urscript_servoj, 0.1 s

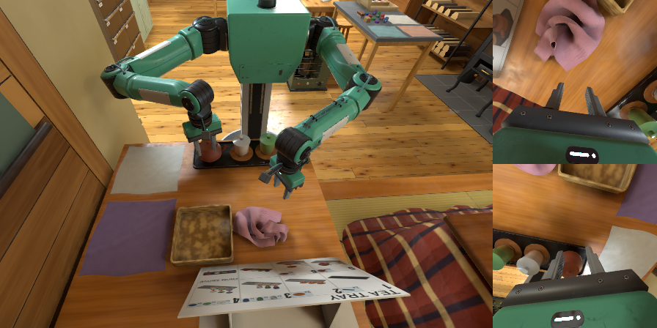R joints 78 50 -71 108 -94 102 -147, 560 -259 171, -1 0 -100, 38 -93 -1, 43. L joints 85 5 -85 59 83 -92 -13, 709 -16 120, -1 1 -100, -91 -41 1, 43. Torso joints 529. Base. Camera 1104 -180 725, -64 7 -76, 9 100 2
servoj([1.3582, 0.8793, -1.2337, 1.8783, -1.6445, 1.7765, -2.5608]) # right
rq_move(155) # right
servoj([1.4798, 0.0920, -1.4767, 1.0229, 1.4522, -1.6067, -0.2200]) # left
rq_move(155) # left
set_torso([0.529])
set_base([0.000, 0.000, 0.0000])

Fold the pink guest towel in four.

servoj([1.3685, 0.8505, -1.2338, 1.8121, -1.6560, 1.7738, -2.6258]) # right
servoj([1.4611, 0.0402, -1.4838, 0.9222, 1.4319, -1.5701, -0.3077]) # left
